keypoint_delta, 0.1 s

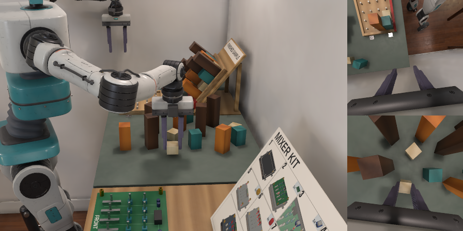R 0 636 1154, 1 100 1, 100 -1 4, 37. L -265 508 1867, 0 100 0, -100 0 -7, 58. Camera 675, 0 42 91, 100 -1 0

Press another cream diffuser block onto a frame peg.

R496460511510500499491500498 L500500500
